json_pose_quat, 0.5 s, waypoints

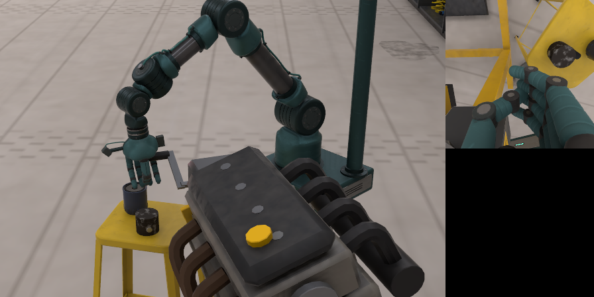R 580 -92 897, -8 5 -100, -43 -90 -1, 0, tips 0 2 140, 35 -5 142, 12 4 147, -12 4 147, -35 -7 141. Camera 1616 1356 1803, -62 -67 -41, -73 68 0
{"arm": {"position": [0.580, -0.092, 0.897], "rotation": [0.016, -0.975, 0.219, 0.043], "gripper": 0.000, "thumb": [0.000, 0.002, 0.140], "index": [0.035, -0.005, 0.142], "middle": [0.012, 0.004, 0.147], "ring": [-0.012, 0.004, 0.147], "little": [-0.035, -0.007, 0.141]}}

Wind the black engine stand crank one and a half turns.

{"arm": {"position": [0.597, -0.053, 0.773], "rotation": [0.010, -0.975, 0.215, 0.052], "thumb": [0.000, -0.006, 0.143], "index": [0.035, 0.006, 0.147], "middle": [0.012, 0.005, 0.147], "ring": [-0.012, 0.005, 0.147], "little": [-0.035, 0.004, 0.147]}}
